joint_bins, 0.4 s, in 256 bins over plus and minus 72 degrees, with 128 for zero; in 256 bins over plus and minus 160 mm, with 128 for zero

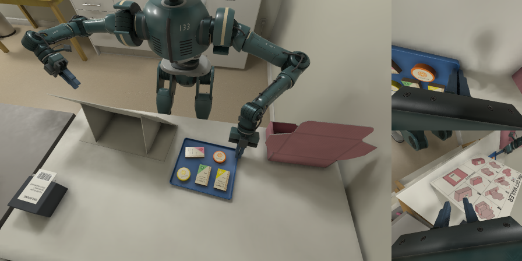R joints 131 112 -115 113 -59 83 -159, 332 -392 179, 31 64 -70, 11 71 69, 30. L joints 54 73 -66 111 65 -65 35, 470 349 19, 37 -4 -93, 9 100 -1, 3. Torso joints 330. Base. Camera 843 241 738, -54 -11 -83, -18 98 -1

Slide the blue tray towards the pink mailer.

128 128 128 128 128 128 128 70 121 144 127 145 126 135 135 50 128 128 128 128
